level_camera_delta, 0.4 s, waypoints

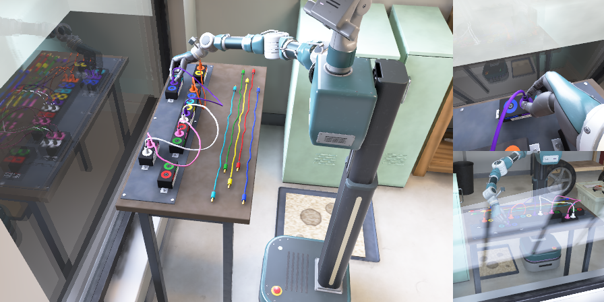R -226 1055 1586, -34 76 -55, -82 5 57, 0, tips 16 37 124, 16 59 126, 6 45 63, -10 43 56, -22 42 51. Base. Camera 1120, 0 69 73, 100 0 0

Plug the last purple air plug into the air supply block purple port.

R503513497500499498499t506539478i509461477m500500500r499499500l501499500 B500500500
